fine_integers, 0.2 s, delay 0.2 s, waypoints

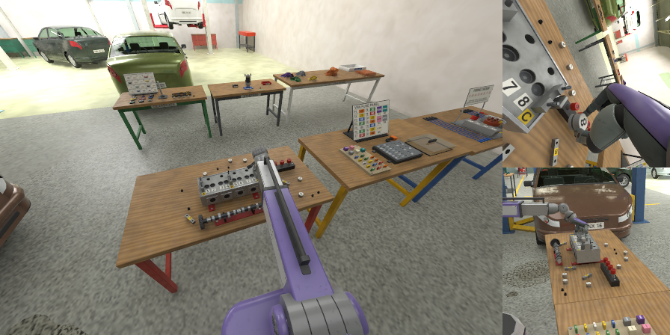R 793 -127 217, 4 -46 -89, 100 8 0, 7, tips 15 27 122, 15 66 123, 7 33 70, -7 29 64, -17 31 57. Base. Camera 38 150 905, 72 -18 -67, -25 -97 0
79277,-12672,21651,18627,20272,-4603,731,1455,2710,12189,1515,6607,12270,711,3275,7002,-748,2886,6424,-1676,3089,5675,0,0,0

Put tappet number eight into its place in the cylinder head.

81239,-4916,20651,18629,20302,-4560,0,1798,5507,11090,2054,3784,11373,710,3283,6999,-774,2919,6281,-1620,3091,5755,0,0,0
